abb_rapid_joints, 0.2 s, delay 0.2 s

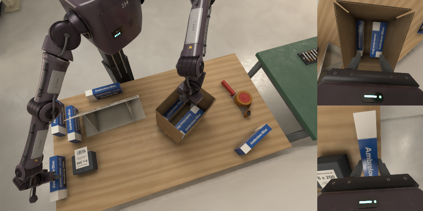R joints 35 60 -120 9 -13 56 -55, 245 -778 85, 0 0 -100, -52 -85 0, 44. L joints 105 3 -116 71 -71 22 -111, 542 -3 332, 0 0 -100, 100 0 0, 56. Torso joints 919. Base. Camera 673 -324 1069, -28 26 -92, 73 68 -3
T_ROB_R: MoveAbsJ [34.5,60.0,-120.4,8.8,-12.7,55.8,-54.6], vmax, fine, tool0;
T_ROB_R: g_MoveTo 44.2;
T_ROB_L: MoveAbsJ [105.2,3.0,-115.6,71.3,-70.9,22.0,-111.0], vmax, fine, tool0;
T_ROB_L: g_MoveTo 55.8;
Set_torso [918.8];
Set_base [0.0,0.0,0.0];

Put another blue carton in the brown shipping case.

T_ROB_R: MoveAbsJ [42.2,65.7,-120.7,18.8,-20.5,50.8,-62.6], vmax, fine, tool0;
T_ROB_R: g_MoveTo 29.8;
T_ROB_L: MoveAbsJ [106.3,5.6,-115.4,74.8,-70.9,20.4,-110.5], vmax, fine, tool0;
Set_base [0.1,0.0,0.0];
